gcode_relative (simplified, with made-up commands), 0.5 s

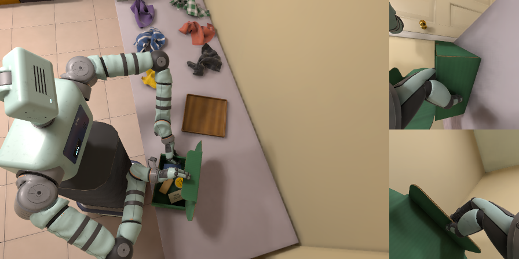R 503 -74 236, 91 0 -41, 41 0 91, 0, tips 13 32 104, 18 41 105, 3 42 105. L 452 53 31, 60 -10 -79, 5 99 -9, 3, tips 11 -30 104, 17 -46 105, 1 -47 105. Base. Camera 456 -299 1180, 5 42 -91, 99 10 10

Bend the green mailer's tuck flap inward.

T1 G91 G1 X-33.1 Y0.0 Z9.7 A0.0 B4.8 C0.0 S0.0
T2 G91 G1 X0.0 Y0.0 Z0.0 A0.0 B0.0 C0.0 S0.0
